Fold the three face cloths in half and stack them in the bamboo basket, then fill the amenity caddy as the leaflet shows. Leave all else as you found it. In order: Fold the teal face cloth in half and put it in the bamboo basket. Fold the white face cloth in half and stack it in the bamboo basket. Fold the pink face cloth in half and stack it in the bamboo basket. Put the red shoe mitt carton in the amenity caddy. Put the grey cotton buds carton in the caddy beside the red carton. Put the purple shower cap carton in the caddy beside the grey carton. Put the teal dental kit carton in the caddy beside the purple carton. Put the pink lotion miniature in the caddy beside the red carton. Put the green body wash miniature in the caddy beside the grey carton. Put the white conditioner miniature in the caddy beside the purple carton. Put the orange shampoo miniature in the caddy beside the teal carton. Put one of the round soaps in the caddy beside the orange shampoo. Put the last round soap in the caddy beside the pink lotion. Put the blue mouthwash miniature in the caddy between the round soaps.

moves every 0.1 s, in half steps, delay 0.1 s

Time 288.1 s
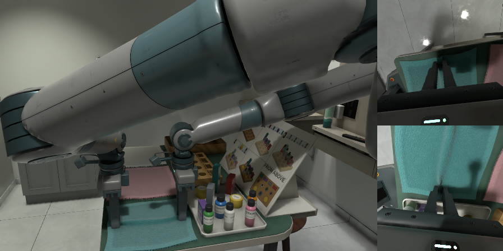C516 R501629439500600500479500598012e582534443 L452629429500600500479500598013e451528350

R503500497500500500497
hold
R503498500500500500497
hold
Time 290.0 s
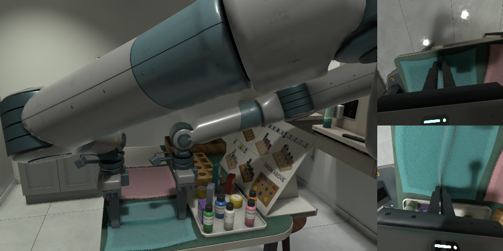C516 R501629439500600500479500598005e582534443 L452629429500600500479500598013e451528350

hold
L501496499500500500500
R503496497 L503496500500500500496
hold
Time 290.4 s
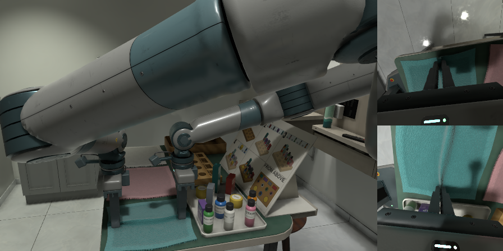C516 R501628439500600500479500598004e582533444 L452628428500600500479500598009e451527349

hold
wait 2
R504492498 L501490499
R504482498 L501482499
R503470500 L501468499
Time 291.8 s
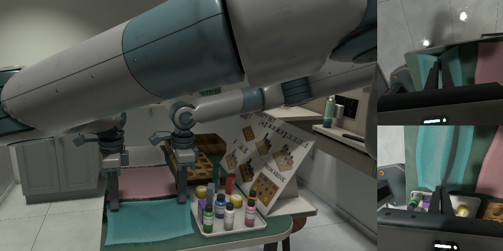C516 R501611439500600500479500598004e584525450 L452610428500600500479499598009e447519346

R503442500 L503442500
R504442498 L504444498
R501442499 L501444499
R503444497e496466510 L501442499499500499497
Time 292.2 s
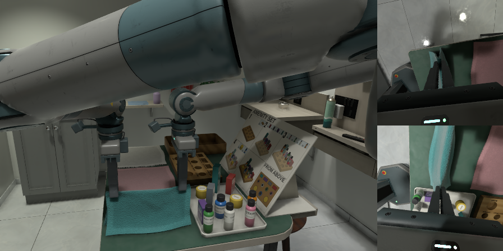C516 R501601439500600500479500598004e585520453 L452601429499600500479499598009e445513345

R504444498 L503442497
R503444500 L504442498
R504444498 L504444498
R503444500 L503444500
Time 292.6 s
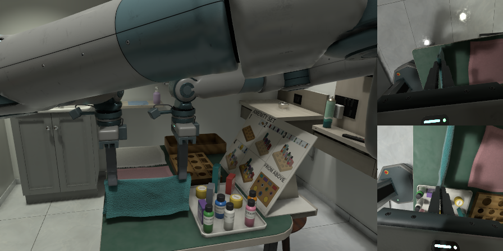C516 R501592439500600500479500598004e584514455 L452592428500600500479500598009e443509345

R503446500 L503444500
R503452500 L504452498
R504458498 L504458498
R504468498 L501468499
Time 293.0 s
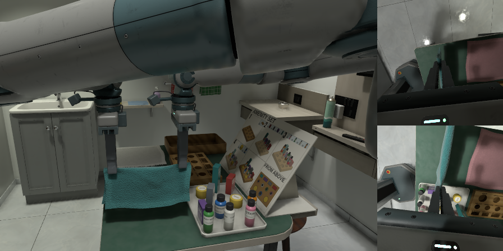C516 R501583439500600500479500598004e585510457 L452583428500600500479500598009e442505344

R504476498 L501476499
R503484500 L503484500
hold
hold
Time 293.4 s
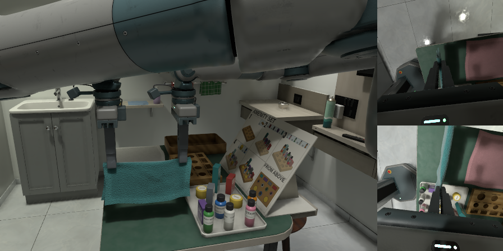C516 R501580439500600500479500598004e585508457 L452580428500600500479500598009e442504344

hold
hold
hold
hold
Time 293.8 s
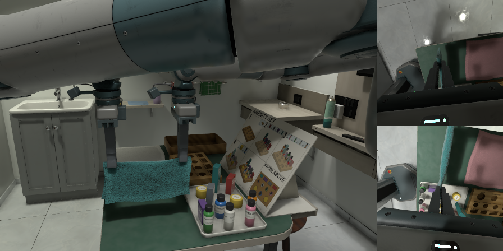C516 R501580439500600500479500598004e585508457 L452580429500600500479500598009e442504344

hold
hold
hold
hold
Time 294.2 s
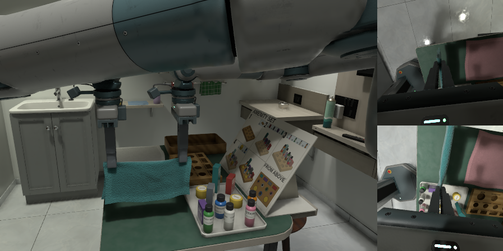C516 R501580439500600500479500598004e585508457 L452580429500600500479500598009e442504344

hold
hold
hold
hold
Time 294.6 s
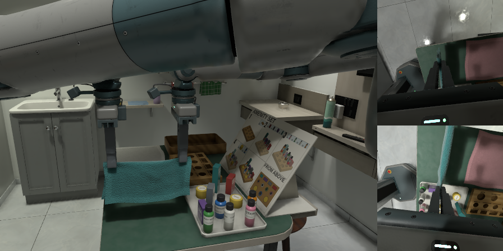C516 R501580439500600500479500598004e585508457 L452580429500600500479500598009e442504344

hold
hold
hold
hold
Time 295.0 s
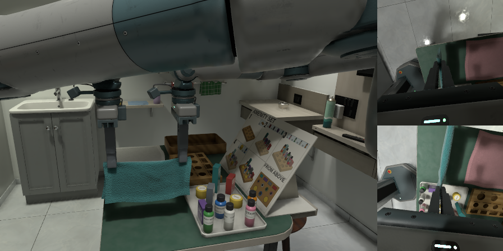C516 R501580439500600500479500598004e585508457 L452580429500600500479500598009e442504344

hold
hold
hold
hold
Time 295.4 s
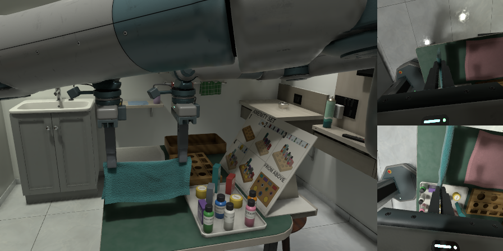C516 R501580439500600500479500598004e585508457 L452580429500600500479500598009e442504344

B500502500
B501506498
B501513496
L500498497 B502520494
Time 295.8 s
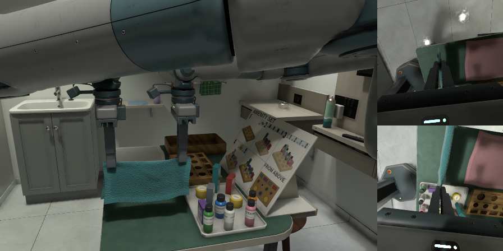C516 R500580439500600500479500598004e583508456 L451580429500600500479500598009e440504344

B503527491
B504533489
B505539488
B506545486
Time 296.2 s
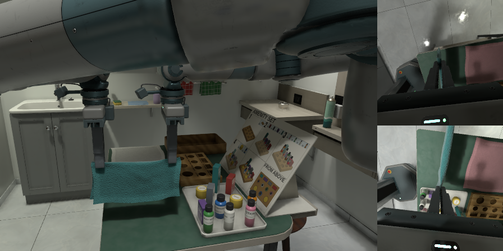C516 R490580436500600500482500598004e574508451 L441580427500600500482500598009e428504343

B506550484
L501498499501500501497 B506554483
L501498499501500501497 B507558482
L503498497500500500497 B508561481
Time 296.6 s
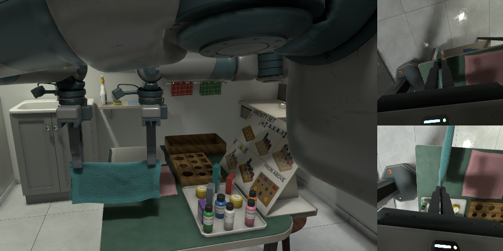C516 R475580433500600500487500599004e559508444 L425580427500600500487500599009e408504343

L503498500500500500497 B508563480
L503498500500500500497 B508565480
L503496500500500500497 B508566479
L503496497500500500497 B508567479
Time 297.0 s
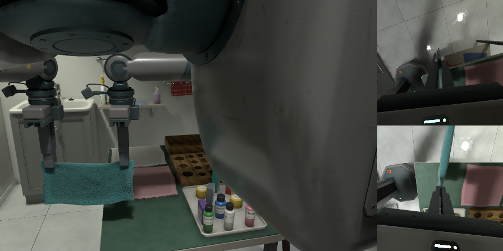C516 R456580430500600500493500600004e541508436 L406580427500600500493500600009e383504345

L503496497500500500497 B508566479
L504498498500500500497 B508565480
L503498500500500500497 B508562481
L506498500500500500497 B507560481
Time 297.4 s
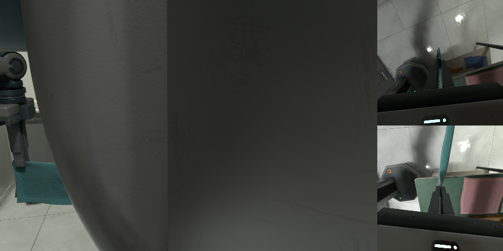C516 R436580428500600500499500600004e522508429 L386580428500600500499500600009e359504348

L504496498500500500497 B507556482
R504498498501502501500 L504496498501500501497 B507552483
L504496498501500501497 B506547485
L504496498500500500497 B505543487
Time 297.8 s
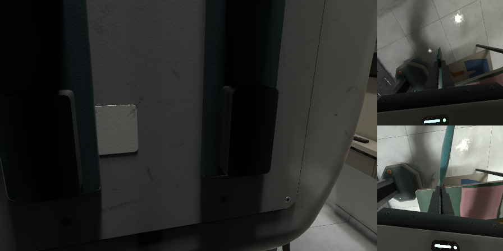C516 R420580428500600500504500600004e506508425 L371580430500600501504499600009e339504351

L504496498499500501497 B504537489
L503496497500500500497 B503530490
L504498498500500500497 B503524492
L507496498500500500497 B502517495
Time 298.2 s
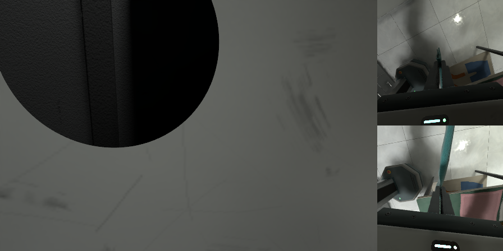C516 R411580428500600501507499600004e497509422 L361580432500600500507500600009e328504354

L506496500499500501497 B501510497
L504496498500500503497
L504496498501500501497
L503496497501500501497
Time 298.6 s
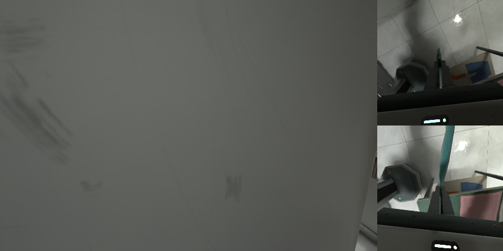C516 R409580428500600500508500600004e495509422 L360580432500600500507500600009e325504354

L500498497500500500497
L500498497500500500497
L500500497500500500497
L501498499500500500497
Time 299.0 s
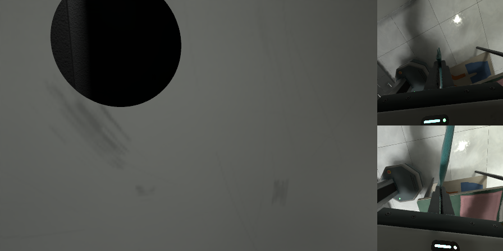C516 R409580428500600500508500600004e494509422 L359580432500600500507500600009e325504354

L504496498500500500497
L504496498500500500497
L504496498500500500497
L501498499500500500497
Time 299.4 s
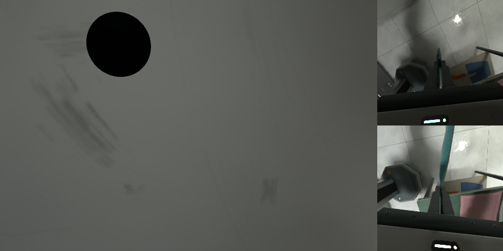C516 R409580428500600500508500600004e495509422 L360580432500600500507500600009e325504354

L501498499500500500497
L503498497500500500497
L503496497500500500497 B500502498
L503496497500500500497 B500506493
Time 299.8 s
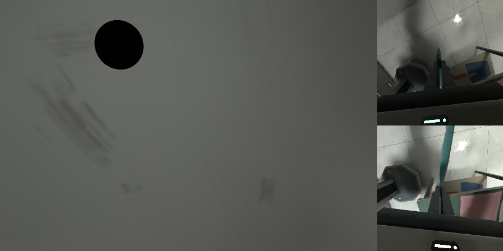C516 R409580428500600500508500600004e495509422 L360580432500600500508500600009e325504354

L501496499500500500497 B500511486
L501498499500500500497 B500516478
L501498499500500500497 B500522472
L501498499500500500497 B500528465
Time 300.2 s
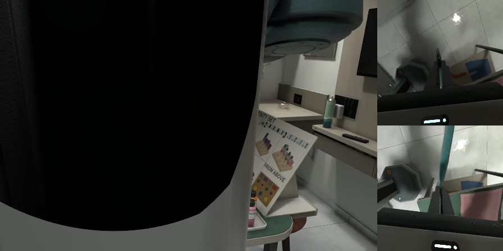C516 R411580431500600500514500599004e496509419 L362580438500600500514500599009e323504362

L501498499500500500497 B501532459
L501498499501500501497 B501537453
L503498500501500501497 B501541447
L503498497500500500497 B501546441
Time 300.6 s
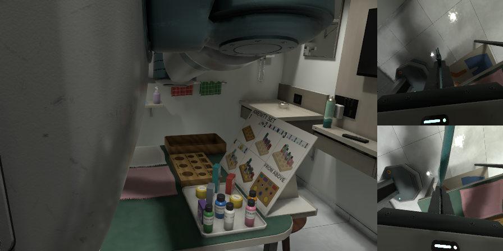C516 R415580435500600501527499596004e498509412 L367580449500600500527500596009e319504379

L501498496500500500497 B502549436
B503553432
L501498499500500500497 B503556428
B503559424
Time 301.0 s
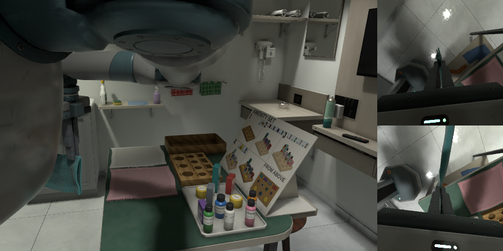C516 R423580441500600501546499589004e499509402 L379580464500600500545500589009e317504405

B503561421
L503496497501500501497 B504564418
B504565416
L501498499 B504566415
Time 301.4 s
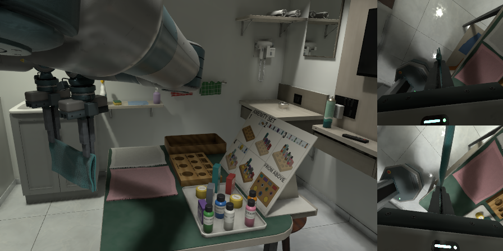C516 R433580446500600501566499575004e498509390 L396580479500600500566500576008e322504437

B504567414
L501498499500500500497 B504568413
B504567413
B504566414
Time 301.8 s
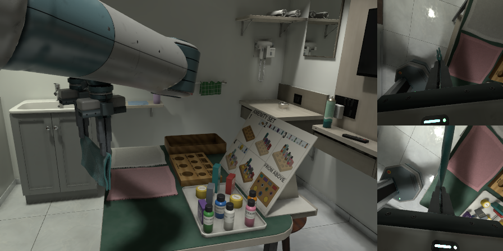C516 R445580449500600500583499556004e494509378 L417580490500600500583500556005e335504468

B504565415
L501496496500500500497 B504564417
B503563420
B503560423
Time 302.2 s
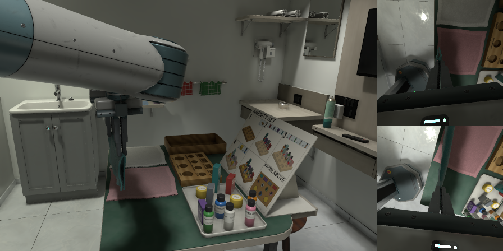C516 R457580448500600500594500534004e487509368 L440580495500600500594500535004e355504493

B503557426
B503554430
B502551435
B502547440
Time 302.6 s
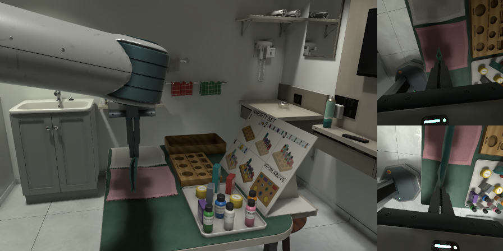C516 R467580445500600500599500514004e479509360 L460580495500600500599500515004e377504511

B501543445
B501538450
B501534456
B501529463
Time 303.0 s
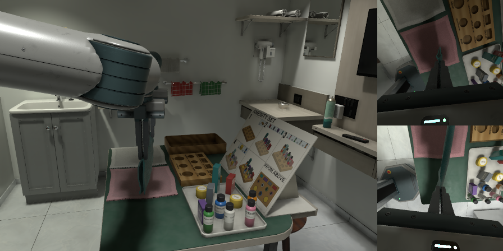C516 R473580442501600500600499499004e473509356 L474580492500600500600500500004e394504520

B500524469
B500518476
B500513483
B500508490
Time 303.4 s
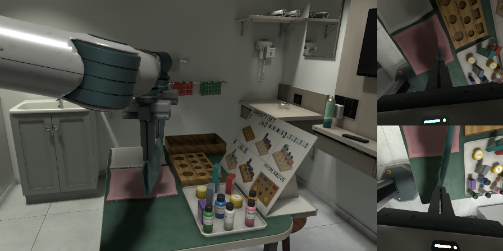C516 R476580440500600500600500492004e470509354 L481580490500600500600500492004e403504524

hold
B500504499
B500508500
B500514500
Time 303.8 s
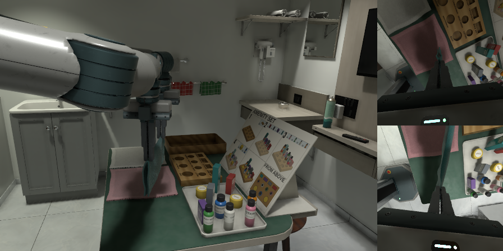C516 R477580440500600500600500491004e469509356 L481580490500600500600500491004e404504526

B500519500
B501525500
B501531500
B501535500
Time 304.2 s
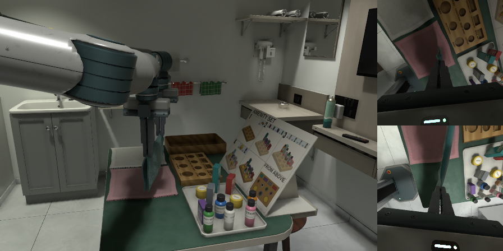C516 R474580451501600500600500491004e467509366 L479580500500600500600500491004e401504536

B500539500
B501544500
B501548500
B501552500
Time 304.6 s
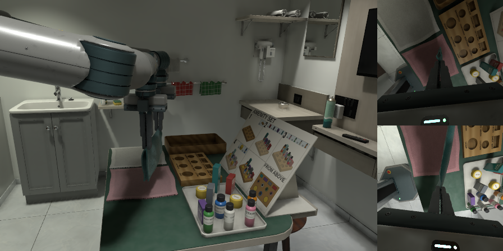C516 R471580469501600500600499491004e463509384 L476580518500600500600500491004e398504554

B501555500
B501558499
B501561499
B502563500
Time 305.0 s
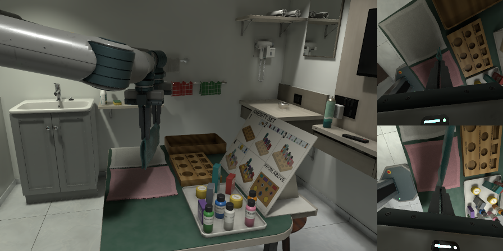C516 R466580493500600500600500491004e458509408 L471580542500600500600500491004e393504578

B502565500
B501567500
B501568499
B502568499
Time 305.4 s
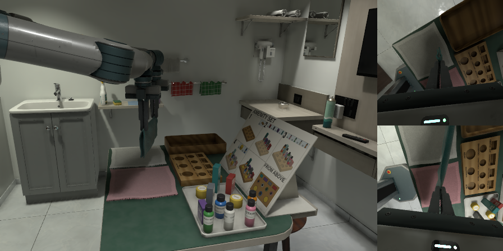C516 R461580520500600500600500491004e453509435 L466580570500600500600500491004e388504605

B502568500
B501568500
B501567500
B501566500
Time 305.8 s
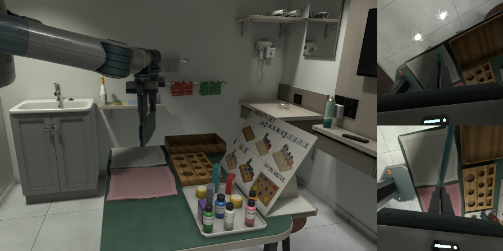C516 R456580548500600500600500491004e448509463 L460580598500600500600500491004e383504634

B502564500
B502562499
B501560499
B501557500
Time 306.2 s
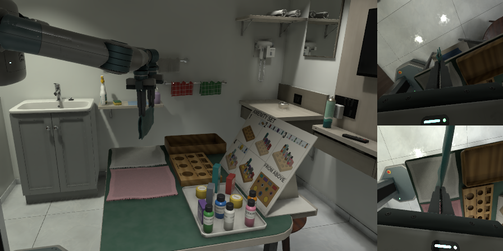C516 R451580574500600500600500490004e443509489 L456580624500600500600500491004e378504660

B501554500
B501550500
B501546499
B501542500
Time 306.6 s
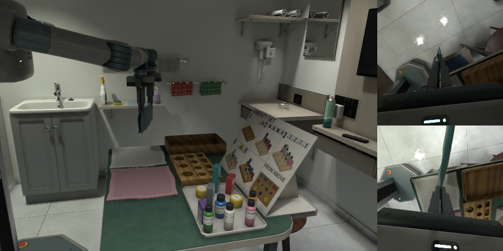C516 R446580596501600500600499490004e439509510 L451580645500600500600500491004e374504681

B501538500
B501533500
B500527500
B500522500
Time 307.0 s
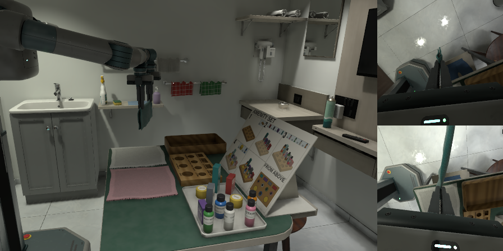C516 R444580610500600500600499490004e436509524 L449580659500600500600500491004e372504695

B500517500
B501512500
B500506500
hold
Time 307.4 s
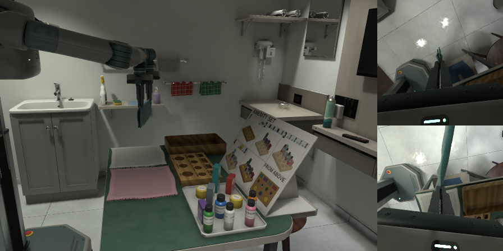C516 R443580615501600500600499490004e435509529 L448580665500600500600500491004e371504700

hold
hold
hold
hold
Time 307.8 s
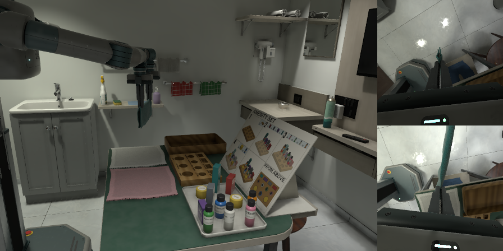C516 R443580615500600500600500490004e435509529 L448580664500600500600500491004e370504700

hold
hold
L498496496
hold
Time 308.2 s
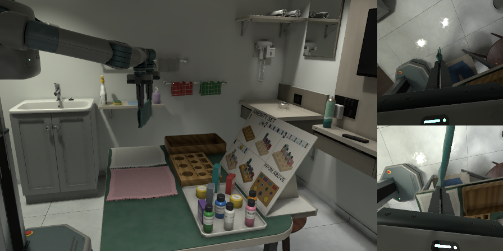C516 R443580615501600500600500490004e435509530 L448580664500600500600500491004e370504700

L496496496
R493498499500498500500 L487498499500498500500
R486498500500496500500 L475498501500496500500
R475498501500492500500 L462498503500492500500
